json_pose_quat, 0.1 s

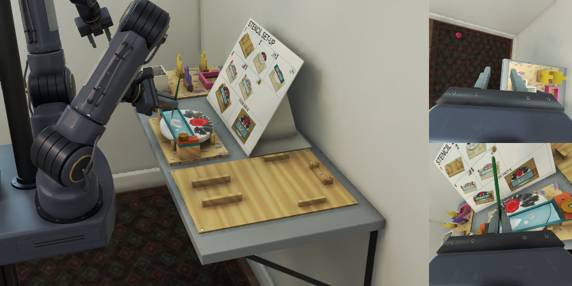R 383 133 119, 85 25 -46, -2 -87 -50, 5. L 248 600 164, 23 49 -84, 96 0 27, 45. Base. Camera 42 -1453 838, 25 85 -47, 96 -29 -1
{"right": {"position": [0.383, 0.133, 0.119], "rotation": [0.222, -0.845, 0.133, -0.469], "gripper": 0.005}, "left": {"position": [0.248, 0.600, 0.164], "rotation": [0.085, -0.652, -0.703, -0.270], "gripper": 0.045}, "base": [0.000, 0.000, 0.000]}

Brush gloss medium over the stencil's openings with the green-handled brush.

{"right": {"position": [0.380, 0.123, 0.118], "rotation": [0.218, -0.846, 0.132, -0.468], "gripper": 0.000}, "left": {"rotation": [0.086, -0.652, -0.703, -0.270]}}
